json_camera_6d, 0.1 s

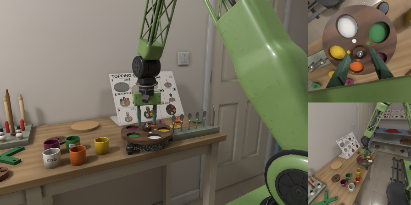R -31 91 880, 0 97 23, -97 6 -24, 54. Base. Camera 376, 0 -97 -23
{"arm": {"position": [-0.031, 0.091, 0.880], "rotation": [0.248, 0.226, -0.942, -0.969, 0.059, -0.240], "gripper": 0.054}, "base": [0.000, 0.000, 0.000]}

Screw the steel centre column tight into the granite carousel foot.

{"arm": {"position": [-0.032, 0.058, 0.873], "rotation": [0.247, 0.225, -0.943, -0.969, 0.059, -0.240], "gripper": 0.054}, "base": [0.000, 0.000, 0.000]}
